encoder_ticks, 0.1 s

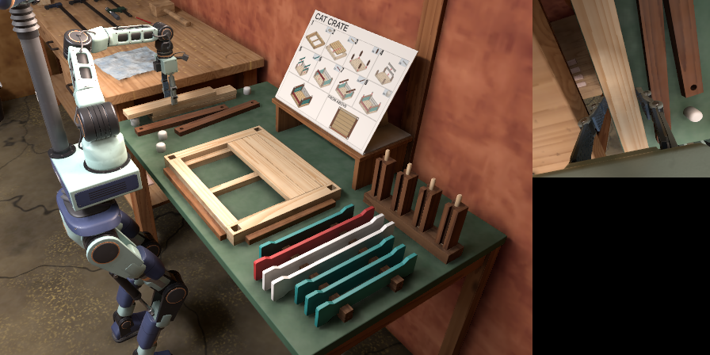R joints 94 -69 101 83 68 83 6, 428 409 79, 0 0 -100, 1 -100 0, 63. Torso joints 363. Base. Camera -249 -1382 1001, 44 68 -58, 84 -54 0
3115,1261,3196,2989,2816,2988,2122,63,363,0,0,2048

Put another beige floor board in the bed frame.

3114,1262,3196,2989,2816,2988,2122,53,363,0,0,2048
